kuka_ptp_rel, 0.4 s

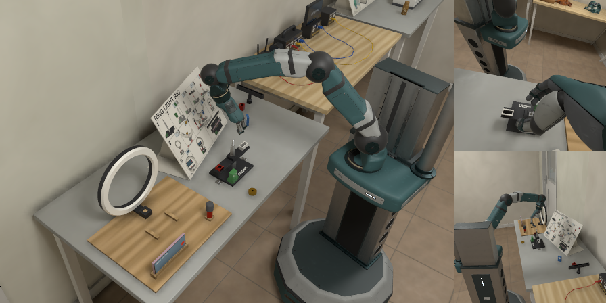R joints 52 35 72 97 -125, 333 -402 219, -40 -29 -87, 10 93 -36, 43, tips 15 18 124, 21 76 125, 4 76 125. Torso joints 519. Base. Camera 1218 486 1148, -52 -55 -65, -74 67 3

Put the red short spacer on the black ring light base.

PTP_REL {A1 4.13, A2 -3.17, A3 3.30, A4 -8.14, A5 10.20}
GRIP(43.8)
